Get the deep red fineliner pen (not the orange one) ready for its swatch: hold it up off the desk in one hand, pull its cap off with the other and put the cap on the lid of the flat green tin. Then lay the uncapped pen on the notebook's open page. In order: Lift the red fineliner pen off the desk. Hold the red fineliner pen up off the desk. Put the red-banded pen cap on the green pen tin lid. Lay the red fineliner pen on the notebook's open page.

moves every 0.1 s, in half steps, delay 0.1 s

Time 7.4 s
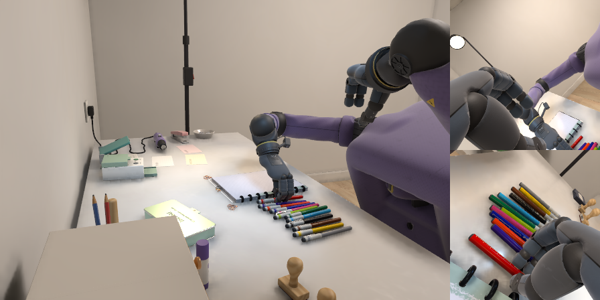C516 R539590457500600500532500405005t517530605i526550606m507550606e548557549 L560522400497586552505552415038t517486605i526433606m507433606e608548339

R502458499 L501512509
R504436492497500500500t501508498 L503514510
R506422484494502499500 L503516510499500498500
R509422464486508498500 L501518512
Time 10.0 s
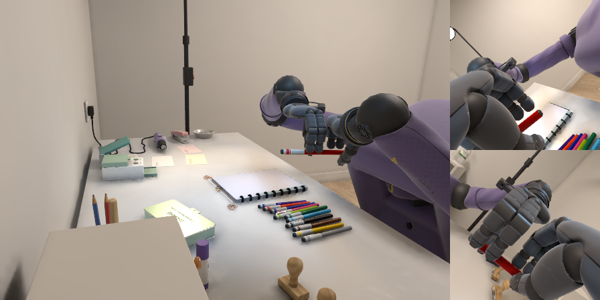C516 R546544415503586449505449414005t517530605i526550606m507550606e543543527 L559545415497586551505551414029t517482605i526438606m507438606e607562339

Lt500497500
Lt500497500
Lt500497500i500503500m500502500
Lt500497500i500504500m500504500
Lt500496500i500505500m500505500
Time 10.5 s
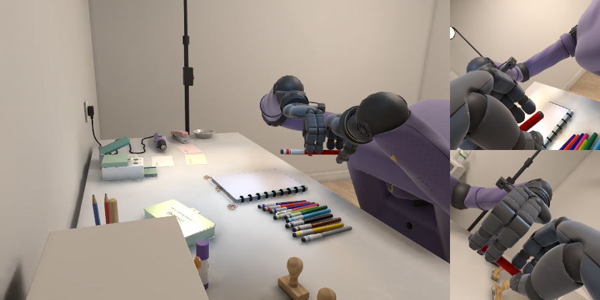C516 R546544415503586449505449414005t517530605i526550606m507550606e543543527 L559545416497586551505551414021t517479605i526442606m507442606e607562339

Lt500496500i500505500m500505500
Li500505500m500505500
Lt500497500i500505500m500505500
Lt500496500i500505500m500505500
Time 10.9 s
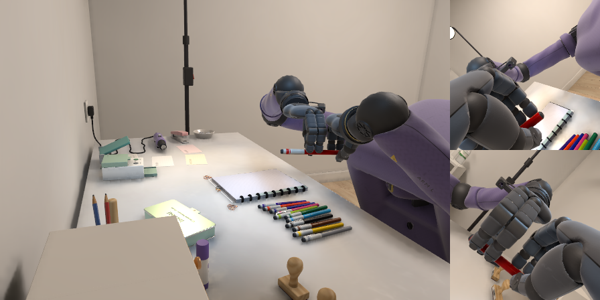C516 R546544415503586449505449414005t517530605i526550606m507550606e543543527 L559545416497586551505551414010t517474605i526449606m507449606e607562339

Li500505500m500499500
Lt500501500i500505500m500499500
Lt500494498i500505498m500503499
Lt501486495i500510495m500506497
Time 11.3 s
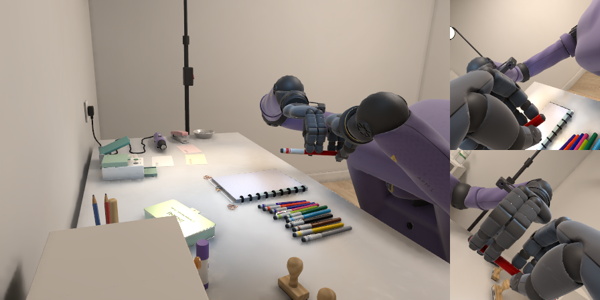C516 R546544415503586449505449414005t517530605i526550606m507550606e543543527 L559545416497586551505551414008t517474606i526450607m507450607e607562339

Lt502478492i500514492m500508496
hold
hold
Rt500504499i500497499m500498500
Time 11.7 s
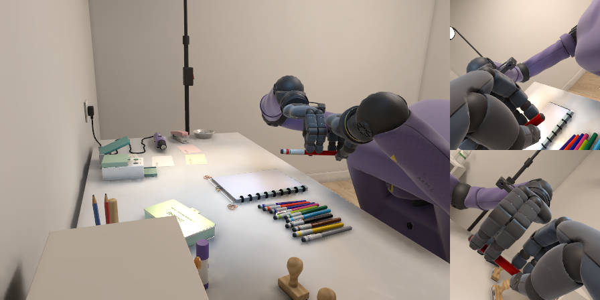C516 R546544415503586449505449414004t517530605i526550606m507550606e543543527 L559545416497586551505551414004t517472605i526452606m507452606e607562339

Rt500499500i500501500m500501500
Rt500498500i500502500m500502500
Rt500495500i500505500m500505500
Rt500489500i500511500m500511500
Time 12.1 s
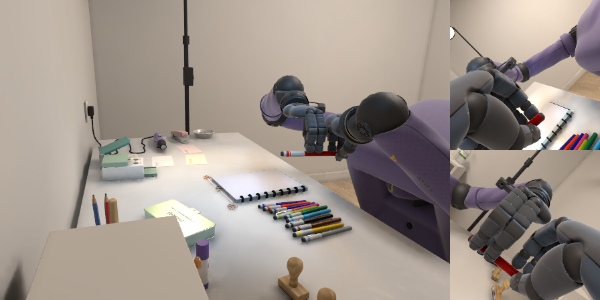C516 R546544415503586449505449414007t517529605i526552606m507552606e543543527 L559545416497586551505551414004t517472605i526452606m507452606e607562339

hold
hold
hold
hold
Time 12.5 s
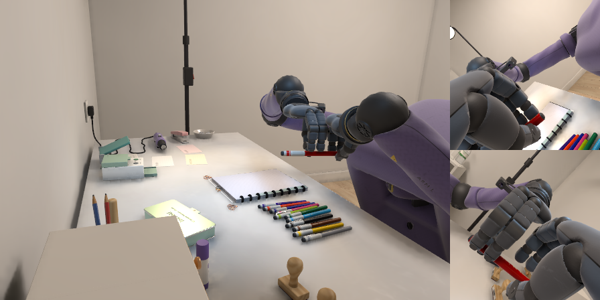C516 R546544415503586449505449414026t517520605i526561606m507561606e543543527 L559545416497586551505551414004t517472605i526452606m507452606e607562339

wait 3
R502498499504500499500 L501496502496500501500
R500498497513500501500 L502496503487500499500
R499496498518500502500 L502496503482500498500
R498496497523500501500 L502496503477502499500
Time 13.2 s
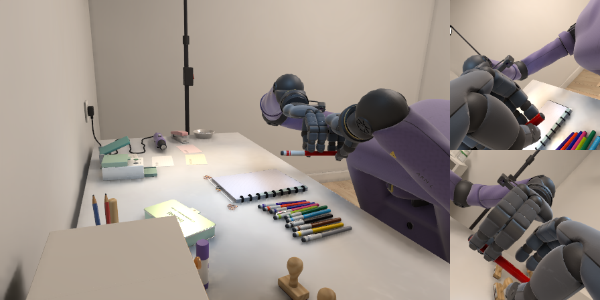C516 R546544415503588453505453412027t517519605i526562606m507562606e544542525 L559545416497588547506547412004t517472605i526452606m507452606e606560339

R495498496526500501500 L502496506474502499500
R497500495524500503500 L502496506474500499500
R498498497521500502500 L502496506479500498500e491466511
R499498498516502501500 L502496503484500499500
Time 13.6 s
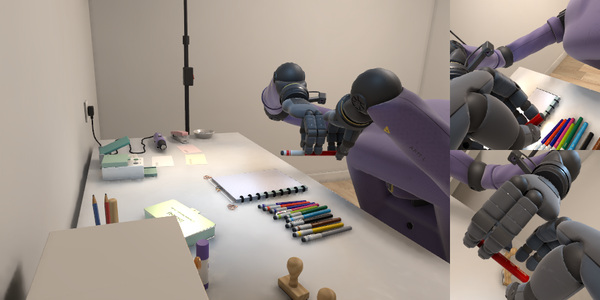C516 R545545414502596471506471404027t517519605i526562606m507562606e545535517 L559545416498596529505529404004t517472605i526452606m507452606e603551343

R500498500510502500500 L501496502490500500500
hold
L501496502498500501500
hold
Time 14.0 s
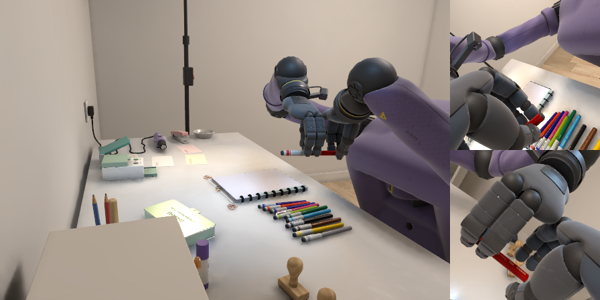C516 R544545414502597477505477403027t517519605i526562606m507562606e545533516 L559545416499597523505523403004t517472605i526452606m507452606e603548343

hold
R497498500505500507500t500502500i500498500m500499500 L503498500
R490498497510500515500t500508499i500495499m500497499
R487496495514502522500t500503500i500498500m500499500e512470479
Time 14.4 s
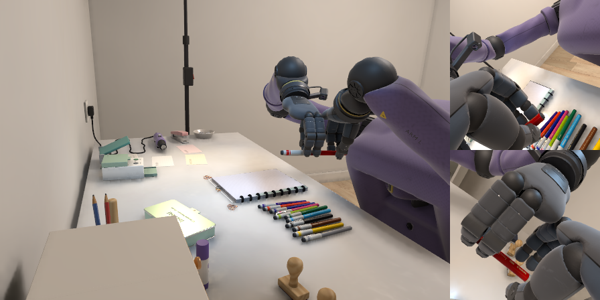C516 R544545414500598478505478403027t517519605i526562606m507562606e545533515 L559545416499597522505522403004t517472605i526452606m507452606e603548343

R485496496516502526500t500508498i500494498m500497499
R485498496517502527500t500501500i500498500m500499500
R484500494517504524500t500506499i500495499m500498500
R485498496516504523500t500495501i500501501m500501501
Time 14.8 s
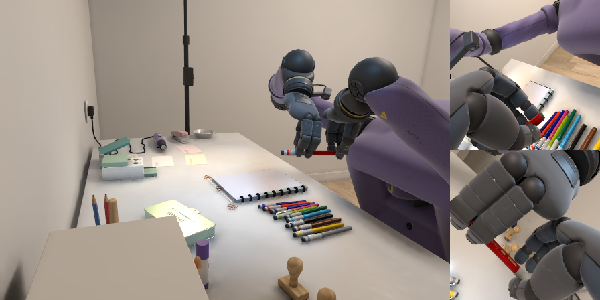C516 R539545413480598492507493400016t517526604i526558606m507558606e549525509 L559545416498597523505523403004t517472605i526452606m507452606e603548343

R489498498512502521500
R494498499507500513500
hold
hold
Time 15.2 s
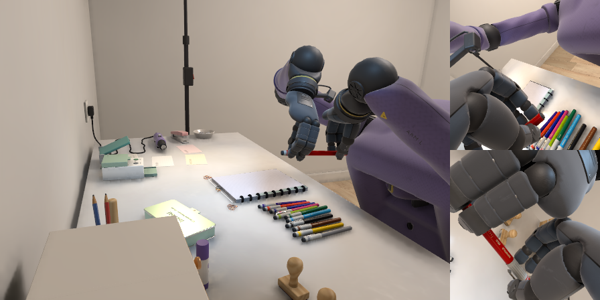C516 R537545412469595500506501400021t517522605i526558606m507558606e551522507 L559545416498597523505523403004t517472605i526452606m507452606e603548343

Rt500505500i500495500m500495500
Rt500505500
Ri500495500m500495500
Rt500503500i500495500m500495500
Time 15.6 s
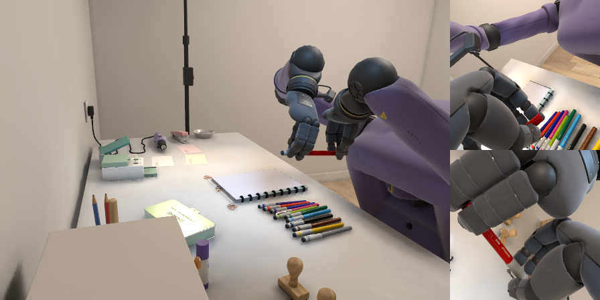C516 R537545412469595499506501400013t517526605i526554607m507554607e551522507 L559545416498597523505523403004t517472605i526452606m507452606e603548343

Rt500503500i500495500m500495500
Ri500495500m500495500
Rt499498500i500500499m500495500
Rt500505499i500496498m500498499
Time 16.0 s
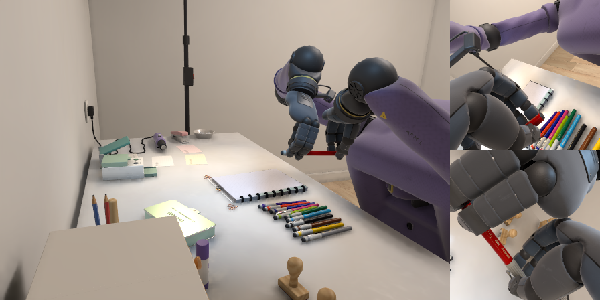C516 R537545412469595499506501400009t517526606i526550607m507550607e551522507 L559545416498597523505523403004t517472605i526452606m507452606e603548343

Rt501512496i500493496m500497498
Rt502518494i500490495m500495498
Rm500495498
Ri500489495m500494498
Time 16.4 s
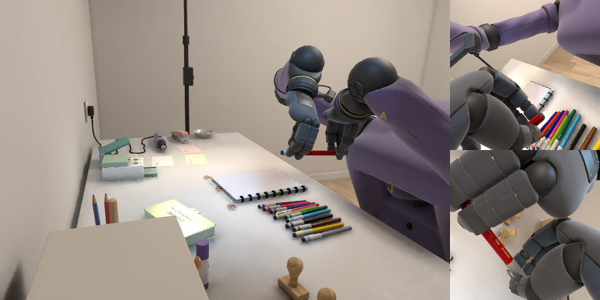C516 R537545412469595499506501400006t517528605i526550606m507550606e551522507 L559545416498597523505523403004t517472605i526452606m507452606e603548343

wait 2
Lt500490497i500507497m500504498
Lt500501500i500501500m500501500
Lt500502500i500498500m500498500
Lt500504500i500496500m500496500
Lt500509500i500487500m500491500
Lt500510500m500486500
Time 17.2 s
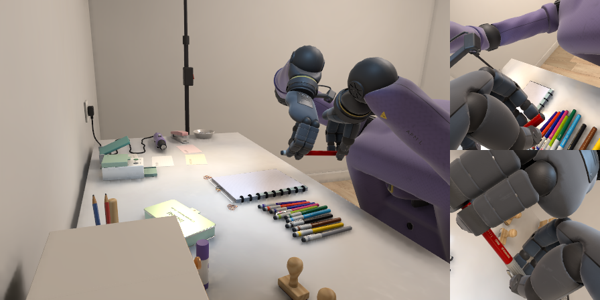C516 R537545412469595499506501400006t517528605i526550606m507550606e551522507 L559545416498597523505523403011t517475605i526449607m507449607e603548343

Lt500505500m500491500
hold
hold
hold
hold
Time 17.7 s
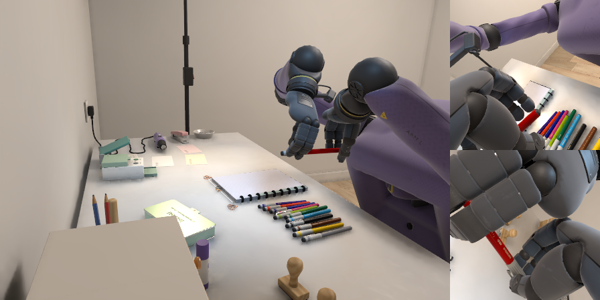C516 R537545412469595499506501400005t517528605i526549606m507549606e551522507 L559545416498597523505523403028t517482605i526438607m507438607e603548343

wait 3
L502498503
L502500503
hold
L503500500
hold
hold
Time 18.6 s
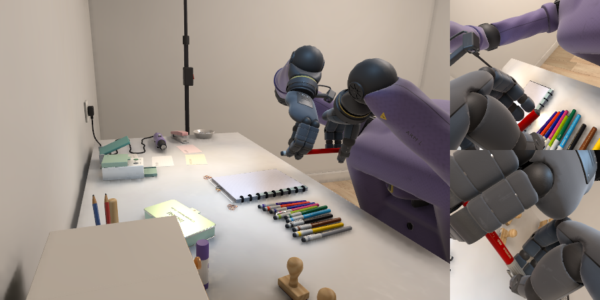C516 R537545412469595499506501400005t517528605i526549606m507549606e551522507 L559545416498597523505523403028t517482605i526438607m507438607e603549343

hold
L501496502500498507500t500497500i500502500m500501500
L504494502499496516500t500493499i500505499m500503499
L507494503497492524500t500497500i500502500m500501500
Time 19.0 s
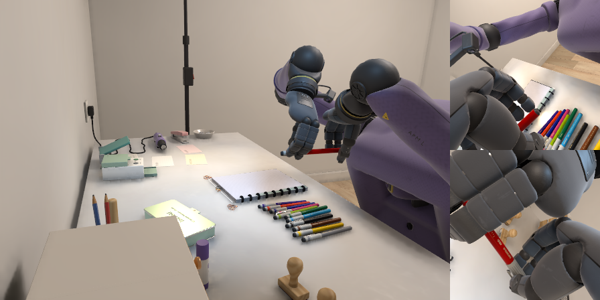C516 R536545412469595499506501400005t517528605i526549606m507549606e551522507 L559545416493597522505523403024t517479605i526439607m507439607e604549342

L505492504498490528500t500494499i500505499m500503499
L504494502499492526500t499500500i500501500m500501500
L504496502498494521500t500495499i500504499m500502500
L504496502499496513500t500501500i500501500m500500501
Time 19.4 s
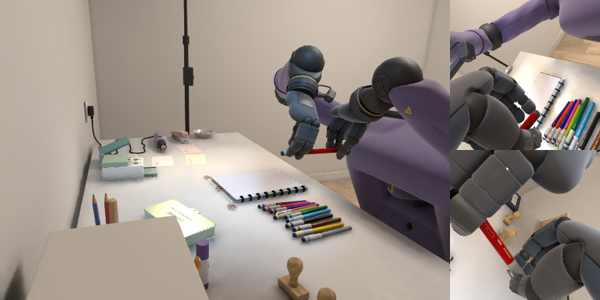C516 R537545412469595499506501400005t517528605i526549606m507549606e551522507 L559544416473594520507523403018t517476605i526442606m507442606e608549338

Lt500496499i500504499m500502500
Lt500503501i500499500m500499500
Lt500499501i500504500m500504500
Lt500499501
Lt500497501
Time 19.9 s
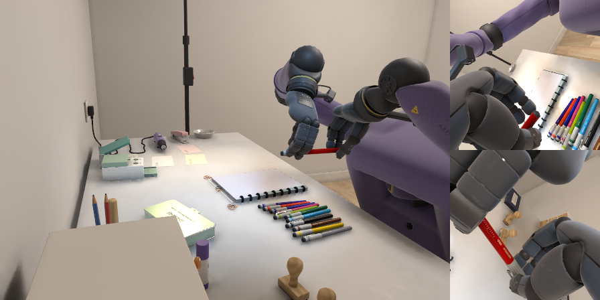C516 R536545412469595499506501400005t517528605i526549606m507549606e551523507 L559544416471594520507523403017t517476605i526443606m507443606e609549338

Lt500496500i500504500m500504500
Lt500496500i500504500m500504500
Lt500495500i500504501m500504501
Lt499500500i500504500m500499500
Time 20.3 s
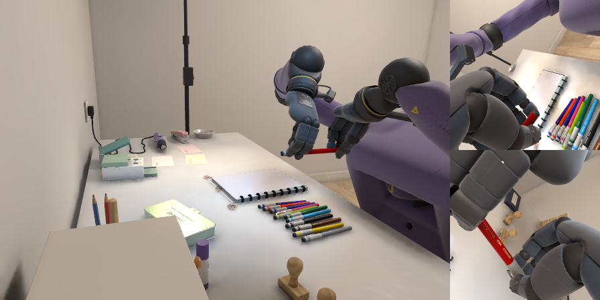C516 R537545412469595499506501400005t517528605i526549606m507549606e551522507 L559544416472594520507523403007t517472606i526449606m507449606e608549338

Li500505500
Lt500500499i500506499
hold
hold
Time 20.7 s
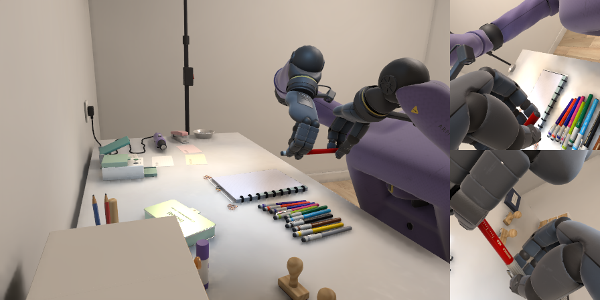C516 R536545412469595499506501400005t517528605i526549606m507549606e551523507 L559544416472594520507523403008t517473606i526450607m507450607e608549338

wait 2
Lt500499500
Lt500496499i500503499m500502499
Lt501491498i500506498m500503499
Lt501487496i500509496m500505498
Lt501487496
Lm500505498
hold
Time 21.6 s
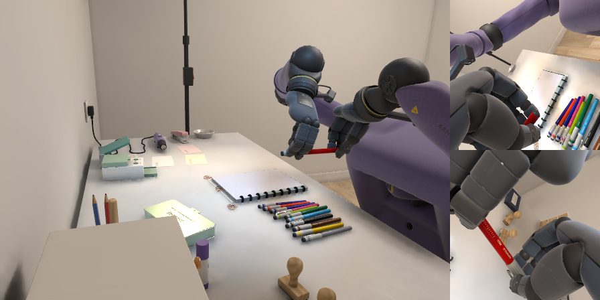C516 R537545412469595499506501400005t517528605i526549606m507549606e551522507 L559544416472594520507523403005t517471605i526451606m507451606e608549338

hold
Rt504523491i500484491m500491496 Lt502480493i500513494m500507497
Rt504528487i500480489m500489495 Lt503471486i500520489m500511495
R497498502t504529486i500479488m500488494 Li500520488
R491498501 Lt503471486i500521488m500512495
R487498502
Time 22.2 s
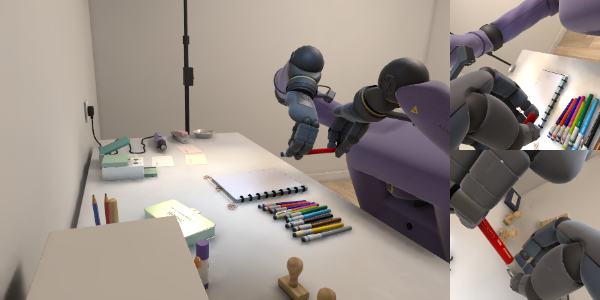C516 R536545412469595499506501400004t517530605i526549606m507549606e551523507 L559544416471594520507523403003t517470605i526452606m507452606e608549338

R484498502t504528487
R484498502
R488496501
R494496502
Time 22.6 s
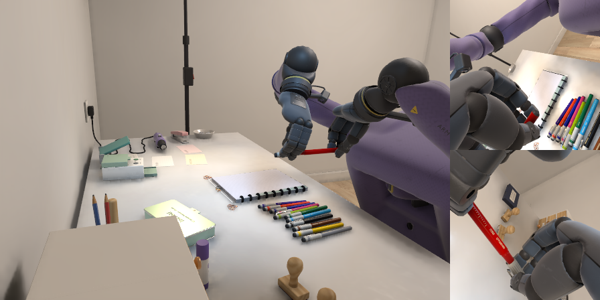C516 R533546412469595500506501400004t517530605i526549606m507549606e550524506 L559544417472594520507523403003t517470605i526452606m507452606e608549338

hold
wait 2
R494498502t504524490i500482490m500489495 Lt503475489i500518490m500510496
R484498502t504520492i500484492m500490496 Lt502478490i500516491m500508496
R474500501t504518493i500485493m500491496 Lt502480492i500514493
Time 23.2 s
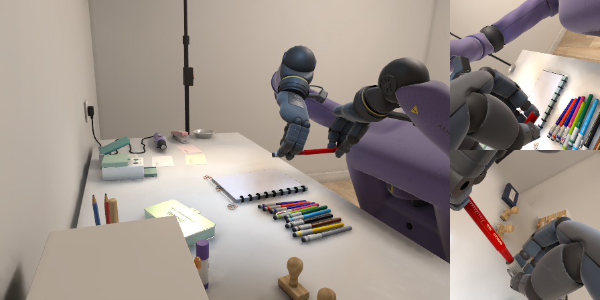C516 R531545412469595499506501400004t517530605i526549606m507549606e550524505 L559544417471594520507523403003t517470605i526452607m507452607e608549338

R470500499t503517494i500486494m500492497 Lt501482493i500513493m500507497
R473498500t503516494i500487494 Lt500483494i500512494
R480498500i500488494m500493497 Lt499485494m500506497
Rt503516494i500489494m500494497 Li500511494
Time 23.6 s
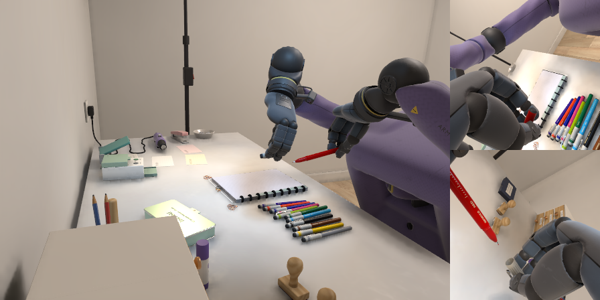C516 R525546412469595500506501400005t517528605i526549607m507549607e550526504 L559544416472594520507523403002t518470605i526452606m507452606e608549338

R498498501t503515495 Lt499486495
Ri500489495
Ri500490495 Li500510495m500505498
R501498502t502515495m500495498
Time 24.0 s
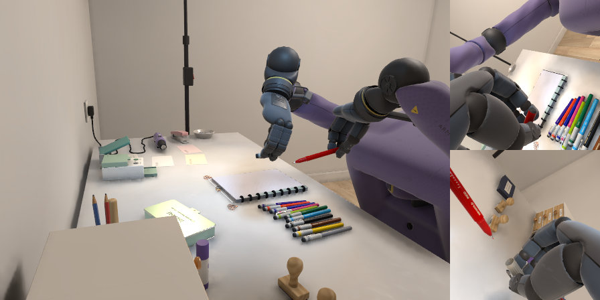C516 R523546412469595499506501400005t517528605i526549606m507549606e550526503 L559544416472594520507523403002t518470605i526452606m507452606e609549338

R491502504498504501500 Lt498486495
R477510506496510501500e496506505
R454520511493516500500
R433528516491522501500
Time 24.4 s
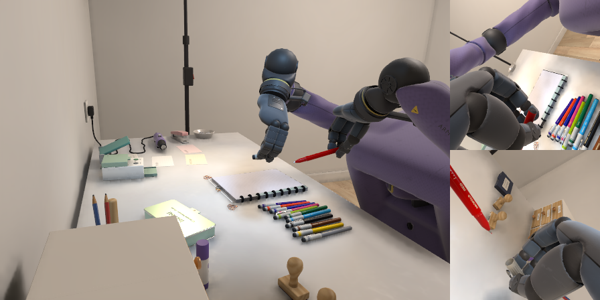C516 R520548412468595499501499400005t517528605i526549606m507549606e549527505 L559544416472594520507523403003t518470605i526452606m507452606e608549338

R418538519490528503500
R414540520488530504500
R412540521488530504500e488532501
R414538520488530504500e491530494
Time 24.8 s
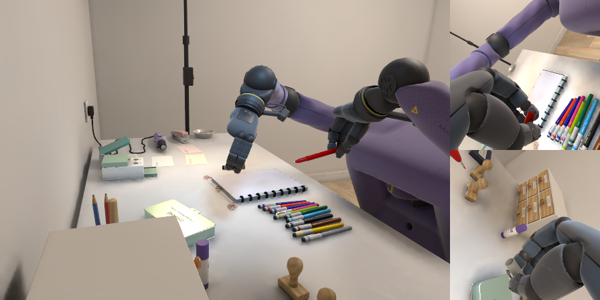C516 R504555415467594498483492402005t517528605i526549606m507549606e547532507 L559544416472594520507523403003t518470605i526452606m507452606e608549338

R415536519488530504500e493528487
R418540517488528504500e493532480
R430544516490524503500e495534479
R445548512492520503500
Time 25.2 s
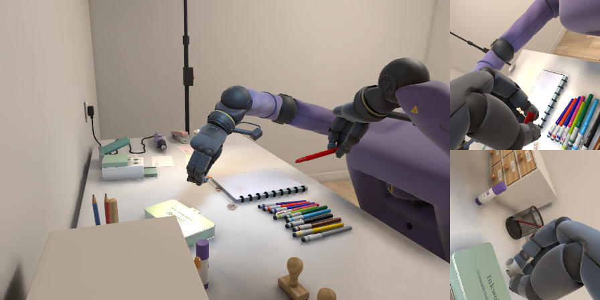C516 R482566419464593497460482410005t517528605i526549606m507549606e545539505 L559544416472594520507523403003t518470605i526452606m507452606e609549338

R469548508 Lt497487495
R489550505498504501500
R500538503
R502522503
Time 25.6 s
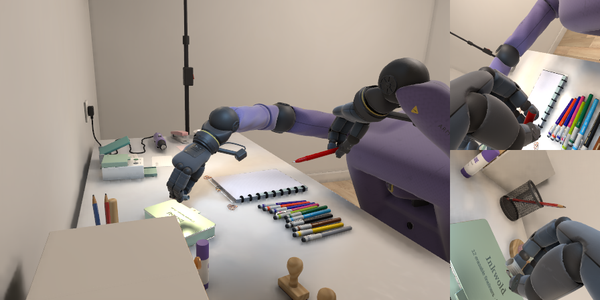C516 R476577421464593497454480414005t517528605i526549606m507549606e544545504 L559544416472594520507523403003t518470605i526452606m507452606e609549338

R504508502
hold
hold
hold
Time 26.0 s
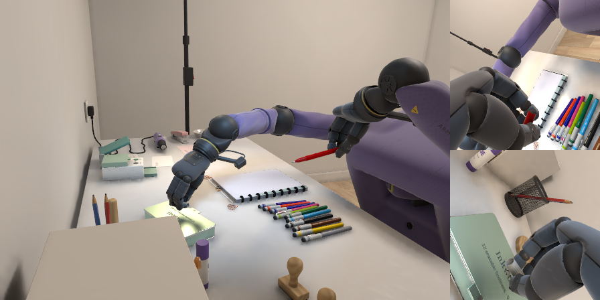C516 R476579421463593497454479414005t517528605i526549606m507549606e544546505 L559544416472594520507523403003t518470605i526452606m507452606e609549338

hold
hold
R506496501
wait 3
R504500502
R504504502
R501508502
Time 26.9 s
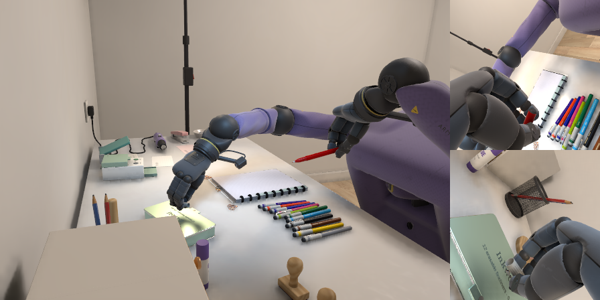C516 R476579421463593497454479414005t517528605i526549606m507549606e543546505 L559544416472594520507523403003t518470605i526452606m507452606e609549338

R501508502
R503508500
R504506502
R504506502500502500500 Lt496487495
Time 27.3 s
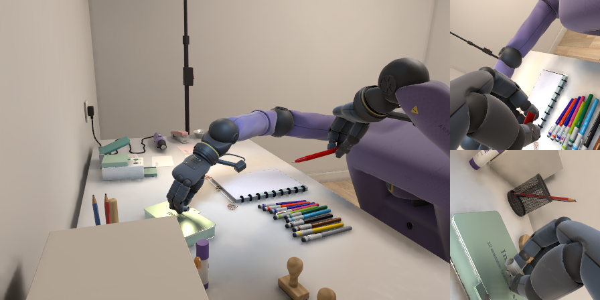C516 R476582421463593497454479414005t517528605i526549606m507549606e543547505 L559544416472594520507523403003t518470605i526452606m507452606e609549338

R504506502
R503508500
R504498502
hold
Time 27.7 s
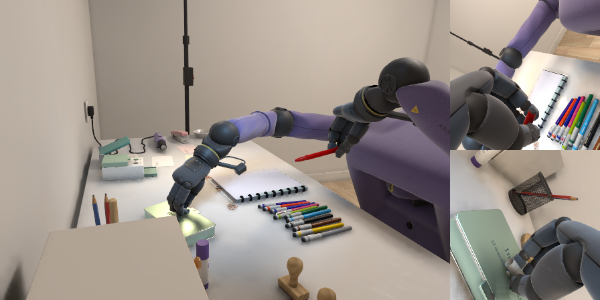C516 R476583421463593498453479414005t517528605i526549606m507549606e543547505 L559544417472594520507523403003t517471605i526452606m507452606e609549338

hold
hold
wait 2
Rt503514495i500491496
Rt502507498i500496498m500498499
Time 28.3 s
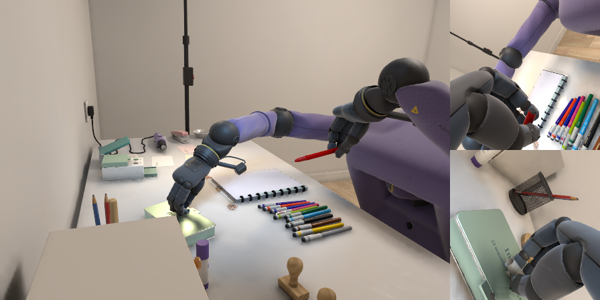C516 R476583421463593498453480414005t517528605i526549606m507549606e543547505 L559544416472594520507523403003t517471605i526452606m507452606e609549338

Rt500499500i500501500m500501500
Rt500498500i500502500m500502500
Rt500495500i500504500m500504500
Rt500491500i500510499m500510499
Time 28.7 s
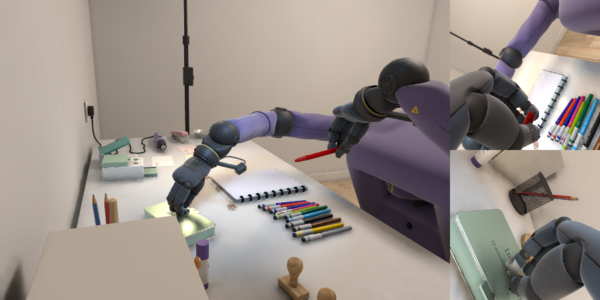C516 R476583421463593498453480414010t516527605i526552607m507552607e543547505 L559544416472594520507523403003t517471605i526452606m507452606e609549338

Rt500490500i500510499
Rt501490501i500506500m500506500
R501498502t501492500
Rt501493501
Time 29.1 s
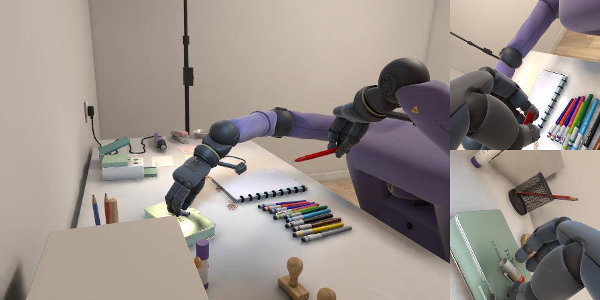C516 R476582421463593498453480414026t516519605i526560606m507560606e543547505 L559544416472594520507523403003t517471605i526452606m507452606e609549338

hold
Rt502495501
Rt502496501
R502500503
Rt502497501
R502490503t502498501
R502478503
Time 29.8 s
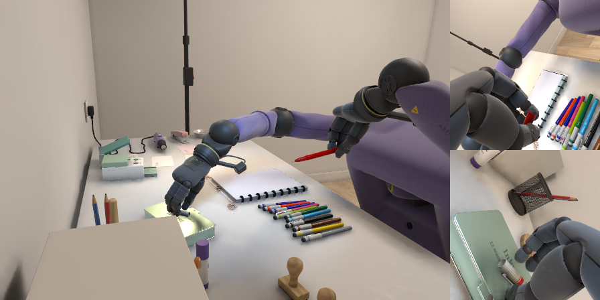C516 R476582421464593498453480414029t517516606i526560607m507560607e543547505 L559544416472594520507523403003t517471605i526452606m507452606e609549338

R503460508t501501500 L501498504
R504446517t499505499 L501500512498500501500
R506444540 L493510532497498502500
R509452565 L485520555494496502500
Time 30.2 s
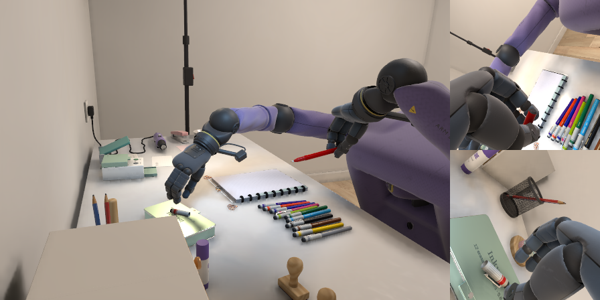C516 R476572424463593498453480414026t517519606i526560607m507560607e543543508 L558545419471594519508522403003t517471605i526452606m507452606e607549339

R507464586e500484579 L478528575492496503500
R510472593 L474530585491496504500
R511474598499500498500 L474532590491494504500
R509474599 L473536593491494504500e455486564
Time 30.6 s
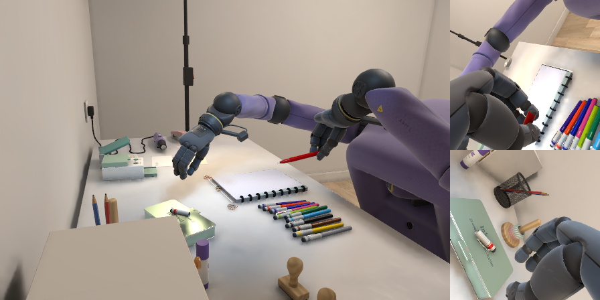C516 R478566441463593498453479414025t517520605i526560607m507560607e544540523 L554552434469594513510516402003t517471605i526452606m507452606e600547347

R509474602 L473538593489494505500
R512472602 L473536593489494505500
R512474602e522504573 L473536593491496504500
R511474598e526504567 L472534591491496504500
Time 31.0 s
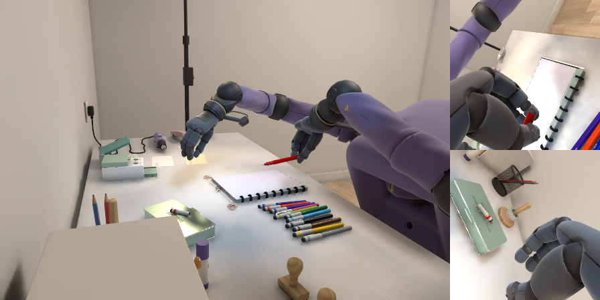C516 R479561464463593497453479414025t517520605i526560607m507560607e547540542 L547560454466594504514509401003t517471605i526452606m507452606e591544362

R511474598e526506560 L474534590492494506500
R511472601e530506559 L476536593492494506500e481482590
R509472599e531506554 L477538585491496504500e491466587
R511472595e528508546 L478538570492496503500e497472576
